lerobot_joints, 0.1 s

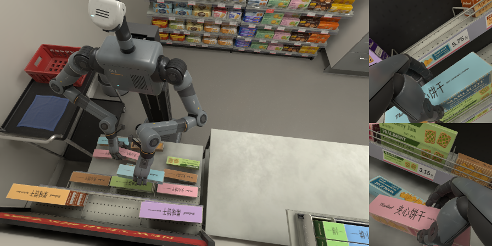R joints 12 56 -74 118 -19 -43 103, 392 -66 134, 2 35 -94, 100 6 5, 46, tips 16 13 123, 26 75 125, 6 76 125, -15 76 121. L joints 16 32 -26 130 16 -88 47, 532 135 368, 9 -15 -99, -100 0 -9, 45, tips 17 -15 124, 26 -77 125, 6 -76 124, -15 -77 121. Torso joints 774. Base. Camera 662 366 1254, -44 -7 -89, -18 98 1
{"right_j1.pos": 12.1, "right_j2.pos": 56.4, "right_j3.pos": -73.5, "right_j4.pos": 118.4, "right_j5.pos": -18.6, "right_j6.pos": -43.2, "right_j7.pos": 103.2, "right_grip.pos": 48, "right_thumb_x.pos": 16.5, "right_thumb_y.pos": 13.3, "right_thumb_z.pos": 123.5, "right_index_x.pos": 26.1, "right_index_y.pos": 75.3, "right_index_z.pos": 124.9, "right_middle_x.pos": 5.6, "right_middle_y.pos": 75.9, "right_middle_z.pos": 124.8, "right_ring_x.pos": -15.2, "right_ring_y.pos": 76.4, "right_ring_z.pos": 120.6, "left_j1.pos": 15.6, "left_j2.pos": 32.4, "left_j3.pos": -25.8, "left_j4.pos": 130.2, "left_j5.pos": 16.2, "left_j6.pos": -87.6, "left_j7.pos": 47.5, "left_grip.pos": 47, "left_thumb_x.pos": 17.5, "left_thumb_y.pos": -14.8, "left_thumb_z.pos": 123.6, "left_index_x.pos": 26.3, "left_index_y.pos": -76.9, "left_index_z.pos": 125.0, "left_middle_x.pos": 5.6, "left_middle_y.pos": -76.4, "left_middle_z.pos": 124.4, "left_ring_x.pos": -15.2, "left_ring_y.pos": -76.6, "left_ring_z.pos": 120.6, "t1.pos": 774.1, "forward.pos": 0.0, "left.pos": 0.0, "turn_left.pos": 0.0}

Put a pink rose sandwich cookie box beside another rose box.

{"right_j1.pos": 12.1, "right_j2.pos": 56.5, "right_j3.pos": -73.5, "right_j4.pos": 118.5, "right_j5.pos": -18.7, "right_j6.pos": -43.1, "right_j7.pos": 103.3, "right_grip.pos": 33, "right_thumb_x.pos": 18.1, "right_thumb_y.pos": 29.3, "right_thumb_z.pos": 121.4, "right_index_x.pos": 25.2, "right_index_y.pos": 65.3, "right_index_z.pos": 122.7, "right_middle_x.pos": 5.6, "right_middle_y.pos": 70.1, "right_middle_z.pos": 122.8, "right_ring_x.pos": -15.2, "right_ring_y.pos": 75.2, "right_ring_z.pos": 120.5, "left_j1.pos": 27.4, "left_j2.pos": 29.2, "left_j3.pos": -26.8, "left_j4.pos": 125.4, "left_j5.pos": 17.5, "left_j6.pos": -94.0, "left_j7.pos": 49.1, "left_grip.pos": 32, "left_thumb_x.pos": 18.8, "left_thumb_y.pos": -30.7, "left_thumb_z.pos": 121.5, "left_index_x.pos": 26.3, "left_index_y.pos": -69.8, "left_index_z.pos": 124.4, "left_middle_x.pos": 5.6, "left_middle_y.pos": -69.7, "left_middle_z.pos": 122.6, "left_ring_x.pos": -16.2, "left_ring_y.pos": -75.6, "left_ring_z.pos": 120.6, "t1.pos": 774.2, "forward.pos": 0.0, "left.pos": 0.0, "turn_left.pos": 0.0}
